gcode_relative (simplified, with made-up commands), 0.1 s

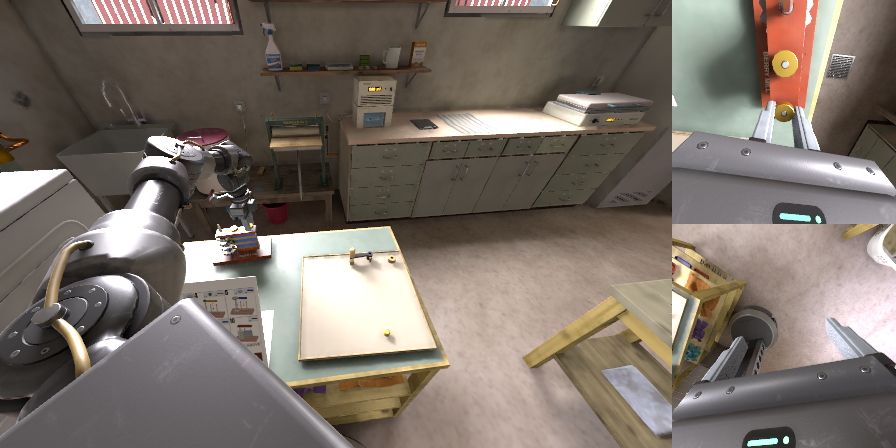R 450 -468 1203, 0 0 -100, 0 -100 0, 110. L 473 704 948, 0 0 -100, 83 56 0, 25. Base. Head 35 41. Camera 119 49 1543, 61 43 -66, 57 -82 0

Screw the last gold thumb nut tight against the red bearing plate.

T2 G91 G1 X-0.1 Y0.0 Z0.0 A0.2 B-0.4 C-12.0 S0.0
